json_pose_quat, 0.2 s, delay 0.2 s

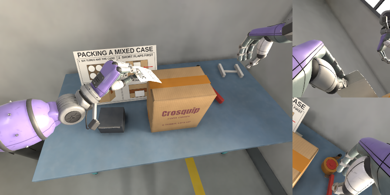R 522 -304 378, 0 0 -100, 98 19 0, 24, tips 15 28 125, 21 66 125, 5 66 125, -12 67 122. L 459 53 361, 58 -74 -35, -23 26 -94, 0, tips 15 -41 124, 17 -52 125, 6 -45 63, -10 -43 56. Base. Head 3 52. Camera 129 4 661, 62 3 -79, 5 -100 0
{"right": {"position": [0.522, -0.304, 0.378], "rotation": [0.001, 0.636, 0.772, 0.001], "gripper": 0.024, "thumb": [0.015, 0.028, 0.125], "index": [0.021, 0.066, 0.125], "middle": [0.005, 0.066, 0.125], "ring": [-0.012, 0.067, 0.122]}, "left": {"position": [0.459, 0.053, 0.361], "rotation": [0.183, -0.276, 0.773, -0.541], "gripper": 0.000, "thumb": [0.015, -0.041, 0.124], "index": [0.017, -0.052, 0.125], "middle": [0.006, -0.045, 0.063], "ring": [-0.010, -0.043, 0.056]}, "base": [0.000, 0.000, 0.000], "head": [0.054, 0.907]}

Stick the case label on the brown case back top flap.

{"right": {"rotation": [0.000, 0.635, 0.772, 0.001], "gripper": 0.023, "middle": [0.004, 0.066, 0.125]}, "left": {"position": [0.476, -0.040, 0.385], "rotation": [0.113, -0.167, 0.844, -0.497], "thumb": [0.016, -0.050, 0.121], "index": [0.018, -0.042, 0.121], "ring": [-0.010, -0.042, 0.057]}}
